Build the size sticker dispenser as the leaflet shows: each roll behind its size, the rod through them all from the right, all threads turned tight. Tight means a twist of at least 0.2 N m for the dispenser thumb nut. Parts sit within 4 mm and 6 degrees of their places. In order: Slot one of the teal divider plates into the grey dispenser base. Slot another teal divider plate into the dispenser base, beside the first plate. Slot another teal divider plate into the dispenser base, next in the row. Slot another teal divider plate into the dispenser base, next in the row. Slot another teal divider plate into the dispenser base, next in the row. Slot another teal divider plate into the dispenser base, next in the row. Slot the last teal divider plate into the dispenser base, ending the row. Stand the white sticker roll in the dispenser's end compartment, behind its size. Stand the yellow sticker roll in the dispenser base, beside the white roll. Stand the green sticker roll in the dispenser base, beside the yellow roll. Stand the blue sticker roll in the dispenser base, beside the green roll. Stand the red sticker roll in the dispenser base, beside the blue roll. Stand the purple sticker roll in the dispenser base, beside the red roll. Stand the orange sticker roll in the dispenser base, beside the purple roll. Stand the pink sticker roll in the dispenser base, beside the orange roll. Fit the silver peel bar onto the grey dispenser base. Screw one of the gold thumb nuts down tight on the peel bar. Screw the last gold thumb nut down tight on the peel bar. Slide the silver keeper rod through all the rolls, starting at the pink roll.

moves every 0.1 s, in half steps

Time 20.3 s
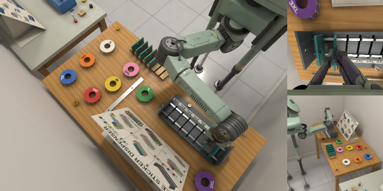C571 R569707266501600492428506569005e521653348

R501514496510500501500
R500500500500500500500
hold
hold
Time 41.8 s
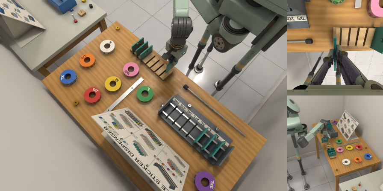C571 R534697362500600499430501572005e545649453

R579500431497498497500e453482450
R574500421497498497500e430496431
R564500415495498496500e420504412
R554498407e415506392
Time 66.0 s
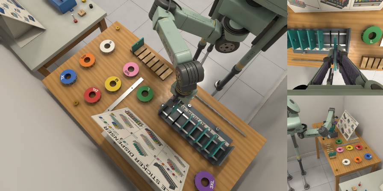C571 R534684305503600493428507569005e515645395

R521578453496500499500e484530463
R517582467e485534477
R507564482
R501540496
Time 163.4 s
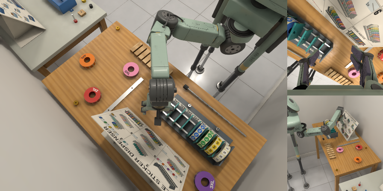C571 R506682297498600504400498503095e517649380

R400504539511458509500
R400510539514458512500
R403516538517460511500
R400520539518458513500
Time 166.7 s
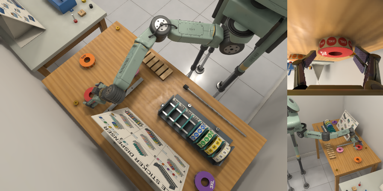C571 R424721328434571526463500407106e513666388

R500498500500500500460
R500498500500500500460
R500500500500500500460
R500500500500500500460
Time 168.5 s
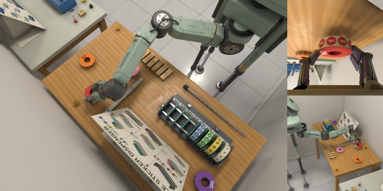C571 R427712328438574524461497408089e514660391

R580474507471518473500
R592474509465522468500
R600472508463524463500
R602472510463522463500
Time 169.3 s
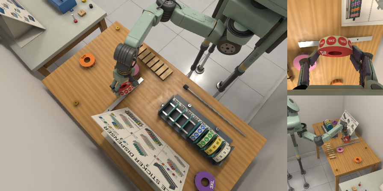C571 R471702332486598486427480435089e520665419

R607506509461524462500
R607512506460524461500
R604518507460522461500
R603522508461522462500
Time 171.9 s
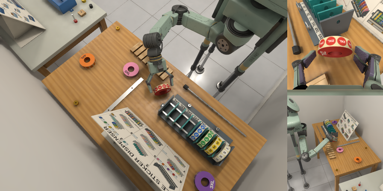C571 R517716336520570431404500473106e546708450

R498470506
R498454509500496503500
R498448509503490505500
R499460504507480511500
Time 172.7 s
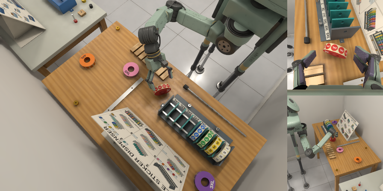C571 R517702337527581448422487439106e533693442

R505486491518440531500
R504486493518438531500
R504486493519438534500e470418454
R502486491517440533500e484396463
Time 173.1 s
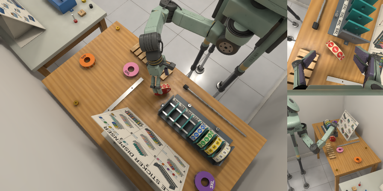C571 R518700335526592470458483411106e524679431

R502486491518440531460e494390466
R502486491518442531460e503394469
R501486493515446528460e506414468
R500488494512454523460e502448473
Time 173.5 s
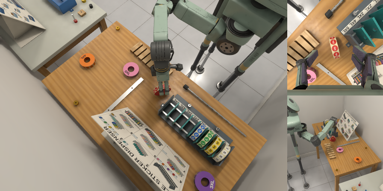C571 R518696333509599494510493401093e524657424

R501494496509466518460
R501502496505480512461
R501506498503490505500
R500506500
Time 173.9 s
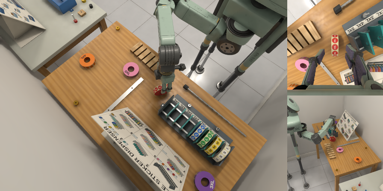C571 R518696332500600500527500404057e524654421

hold
hold
hold
R497508500
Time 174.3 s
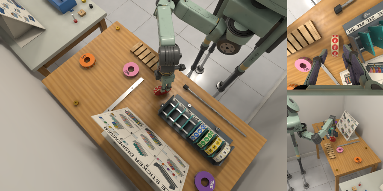C571 R518696332500600500528500404046e524654421

R496518502
R497528500
R498536499
R500532500
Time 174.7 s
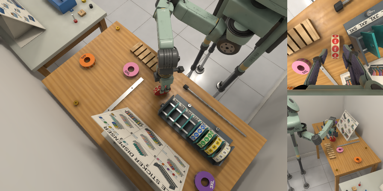C571 R518702332500600500527500404046e523657421

R500522500
R500510500
hold
hold
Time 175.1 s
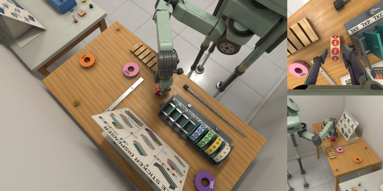C571 R518705332500600500527500404046e522659422

R500500500500500500460
R500500500500500500460
R500500500500500500460
R500500500500500500461
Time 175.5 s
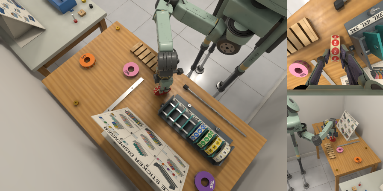C571 R518705332500600500527500404026e523659422

hold
hold
hold
hold
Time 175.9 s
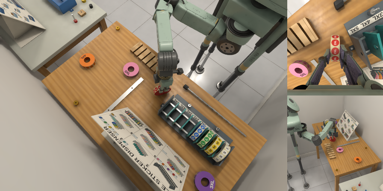C571 R518705332500600500527500404025e522659422

hold
hold
R500488500
R500470500
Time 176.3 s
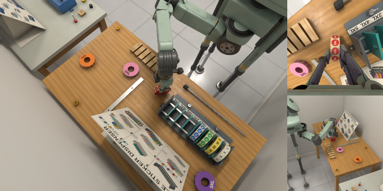C571 R518703332500600500527500404024e523659422

R504446495500494500500
R509428489500488500500
R516420474500484500500
R526420459500478500500
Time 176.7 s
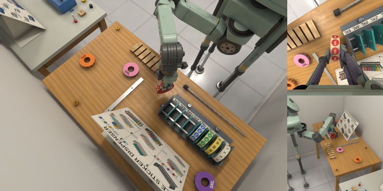C571 R520687329500600500537500407024e523652417

R538436443502476501500
R548458428502476501500e491464424
R553480419500476500500e492472420
R555494416498478499500
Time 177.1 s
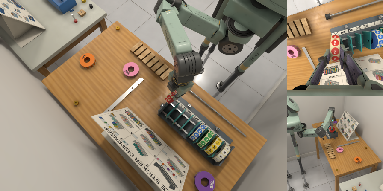C571 R531680312500600501554501416024e521644401

R555502419498480499500
R555502419499480502500
R555502419499480502500
R554502420498480499500
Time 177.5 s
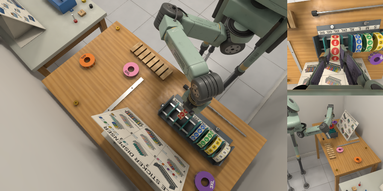C571 R544680294500600501566501425024e520642381

R545502431498484499500
R532502449497488500500
R520508470497492500500e506496474
R509514486
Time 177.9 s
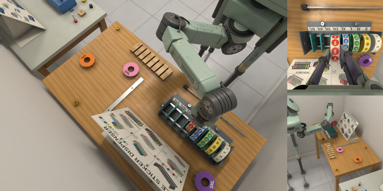C571 R550682284500600500572500430024e522642368

hold
hold
hold
R502500501
R500502500
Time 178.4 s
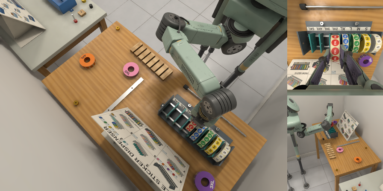C571 R550682284500600500572500430024e522642368

R497510500
R496520499500498500500
R497538497
R498554499
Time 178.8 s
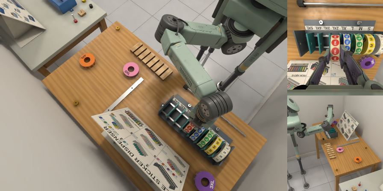C571 R550689284500600500572500431024e521644368

R500560500
R500554500
R500538500
R500522500
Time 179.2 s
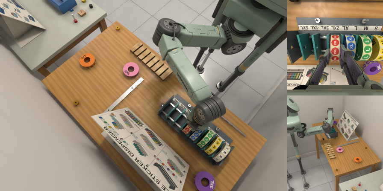C571 R549699284500600500572500431024e519650368

hold
hold
hold
R498502499500500500510
R498502499500500500506
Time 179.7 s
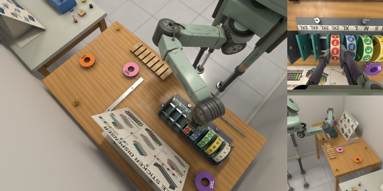C571 R549700284500600500572500431025e518650368

hold
hold
hold
hold
R500486500
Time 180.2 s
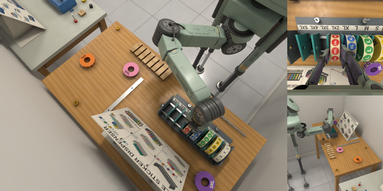C571 R549700284500600500572500431031e518650368

R500470500
R503456497500502503500
R503452490498506506500
R504466477494512513500
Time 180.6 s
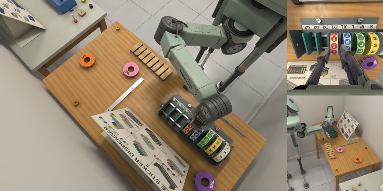C571 R550691282497600499570501429031e520646367

R507490461492520519540e515484466
R511510444490528528540e515504439
R512520429485536537540e527496424
R516524422482540540540e538494412
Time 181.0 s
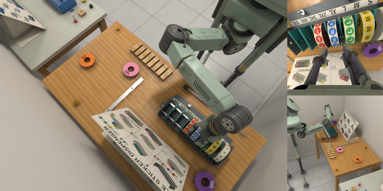C571 R552693269473596493550508414049e525644355

R517522418481540541540e546502398
R518524410482538540540e560500394
R520528405482536537540e576500391
R521528403484530531535e580512395
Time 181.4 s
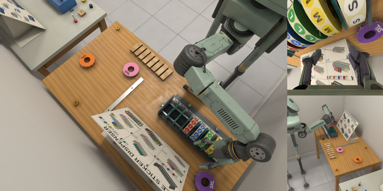C571 R556698249445583494522507403085e538644332

R521528403488524527500e581528401
R521530403489520522500e590528408
R522528406492516519500
R519522422493512515500
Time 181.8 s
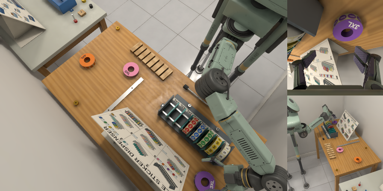C571 R561704229432574499505503400106e558650311

R515522439493508512500
R507524464494504508500
R503524484
R498516496
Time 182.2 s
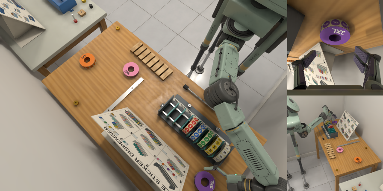C571 R562709222429571499502500400106e568657304

hold
R500502500500500500500
hold
R500500500
R500502500
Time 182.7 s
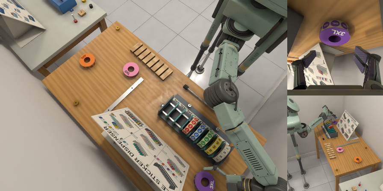C571 R562709222429571499502500400106e568657304

R502510501
R503520503
R503536503
R502548501
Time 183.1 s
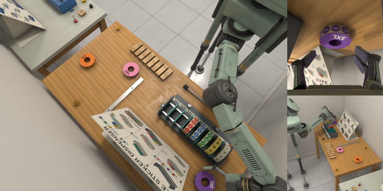C571 R563714222429571499502500400106e567659304

R500542500
R502528501
R502512501
hold
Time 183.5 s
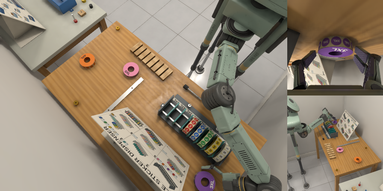C571 R563720222429571499502500400106e567662303

hold
R500500500500500500460
R500500500500500500460
R500500500500500500460
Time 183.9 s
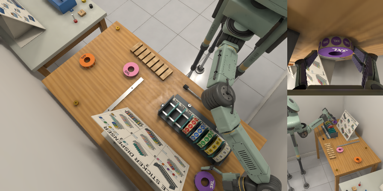C571 R563720222429571499502500400096e567662303

R500500500500500500460
R500500500500500500460
R500500500500500500490
R500500500500500500490
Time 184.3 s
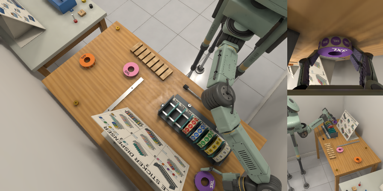C571 R563720222429571499502500400089e567662303

R500500500500500500490
hold
hold
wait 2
R500486500
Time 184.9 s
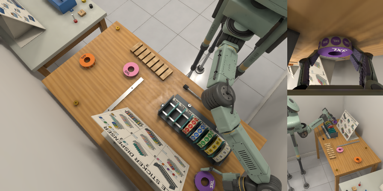C571 R563720222429571499502500400089e567662303

R499468502
R495444506495506496500
R491428514489512491500
R485416524482518485500
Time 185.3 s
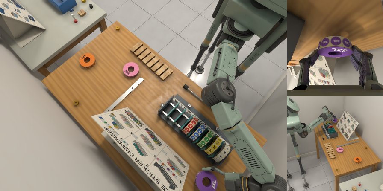C571 R562712223431572499499497400089e565656306

R480410536475526479500
R470416551471532476500
R462430564469534474500
R452456579469534474500
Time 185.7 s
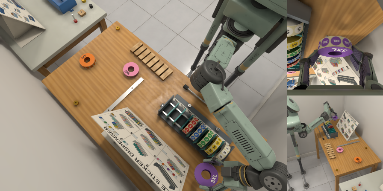C571 R556692234444583495474477406089e551645319

R445480590469532474500
R446494593471530476500
R444498594474532475500e414506621
R443502596474532475500
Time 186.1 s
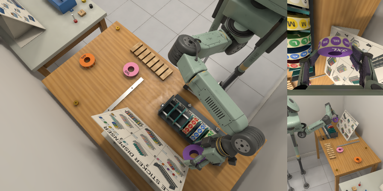C571 R544689254458590486449464422089e531642344

R441502595472530477500
R446502593472528477500
R443502596472530474500
R443500593472530474500
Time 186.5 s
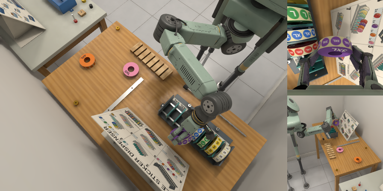C571 R533689272468592476430460441089e519648374

R443500593471530476500
R444500591472528477500e490566633
R441500595472530477500
R443500593472530477500
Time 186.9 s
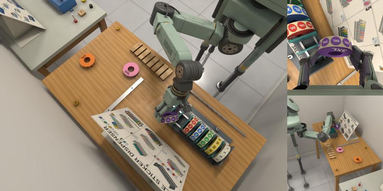C571 R519689295479589460411466471089e516661405

R443502593472530477500
R445510590471530476500
R446524586469530474500
R454550574469530474500
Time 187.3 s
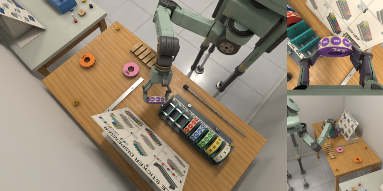C571 R508690313483583446403478496089e524681431

R465572557472530477500
R475574542477526481500
R482564527482520485500
R490550515488514490500
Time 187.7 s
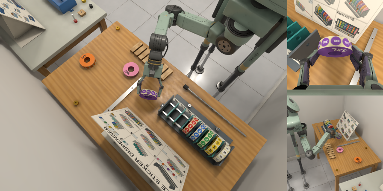C571 R500706325484572433402497521089e536703443

R495536509
R499518504
R500504500500500500500
R500500500
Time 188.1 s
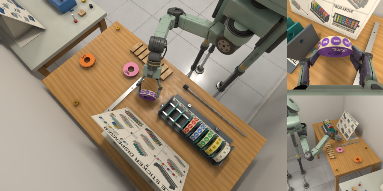C571 R500711326483571431403500524089e539707445

hold
hold
R500508500
R500516500497500500500
R500518500
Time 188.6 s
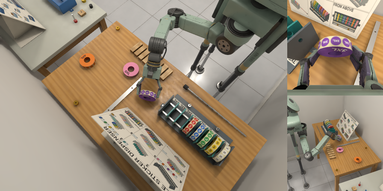C571 R500713326483570431403500524089e540709445

R500516500499500502517
R500512500
R500504500
hold
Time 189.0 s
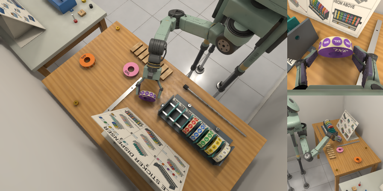C571 R500716326483570430403500524100e541711445

hold
hold
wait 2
R500488503
R502472507
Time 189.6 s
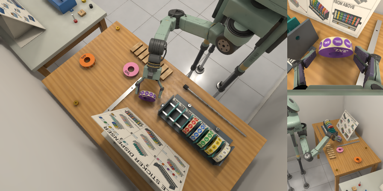C571 R500715327483570431403500524106e541710445

R505456509501504498500
R511446509502508494500
R524458502506518490500
R537476497510530485500e480450496
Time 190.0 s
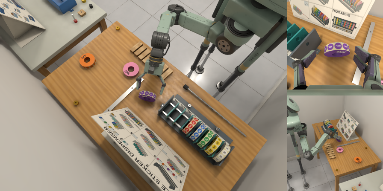C571 R503705328480572434405503531106e538702446

R549486491512542479500
R558486486515552473500
R567486486517556470500
R573486485519560469500
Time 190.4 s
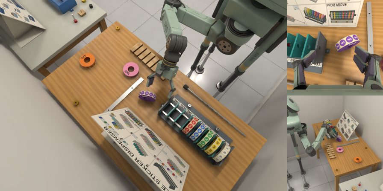C571 R515702326474583451424514564106e531684440

R573486485520562467500
R570486485520560467500
R571484484520562467500
R573484485519560469500
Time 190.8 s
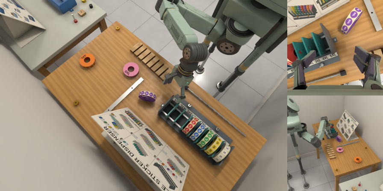C571 R531698323478595476466515593106e522661423

R570486485519560469500
R566486487517556470500
R557488488515548473500
R546490489511538478500
